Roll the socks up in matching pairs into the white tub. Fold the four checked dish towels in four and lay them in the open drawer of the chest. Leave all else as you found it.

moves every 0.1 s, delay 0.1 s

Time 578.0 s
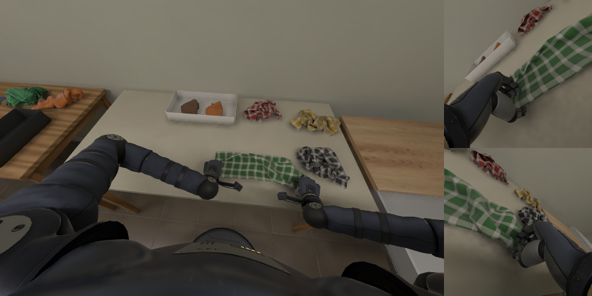C555 R585662307510597523540475588013t517538621i521564624m504569624r487567622l472570609e634580246 L497662324502599517492517402034t515476624i521427625m504428625r487426622l472424609e420591309 E508555

R501500502494500503500t499490503i500505501m500501501r500503500l500503500 Lt500501500i500503500m500502500r500503500l500503500
R501500502496500502500t499488503i500506501m500502501r500505500l500504500 L500501501t500496500m500501500
R500500502t499493502i500502501m500500501r500501500l500501500 L500501501501500500500t501489498i500505499m500503499r500504500l500504500
R500500502m500499500 L500501501502500500500t502478494i500510497m500505498
R501500502501500499500t500502500i500497500m500496500r500496500l500497500 L500501502502500500500t502477493i500512497m500507498r500504500l500504500
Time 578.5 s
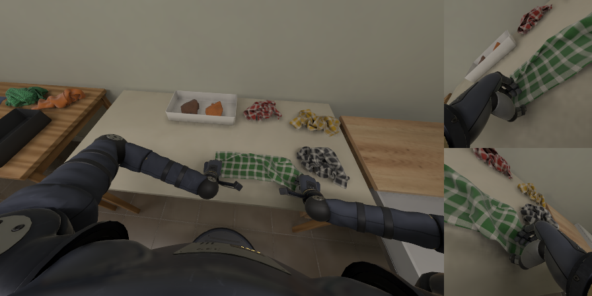C555 R585662308507599515540483590029t515525625i521569625m504570625r487570622l473571609e634578247 L497663324502599517492517402025t516470623i521432625m504430625r487430622l472428609e420591309 E508555

R501500502502500499500t501511498i500496499m500498499r500495500l500495500 L500500502502500500500t502475489i500515496m500509498r500505500l500505500
R501501501502500499500t502521494i500491497m500496498r500495500l500495500 L500500502502500500500t498512505i500496502m500500502r500503500l500503500
R501500501502500499500t503530489i499486496m500493498l500496500 L500500502502500500500t498518507m500496502r500504500l500504500
R501500501503500499500t503530486i499484495m500492498r500498500 L500500502503500499500t500505503i500501500m500499501r500504500l500504500
R500501502504500498500t503522488i499487495m500492498r500498500l500498500 L500501502505500499500t503479491i500513496m500507498r500505500l500505500
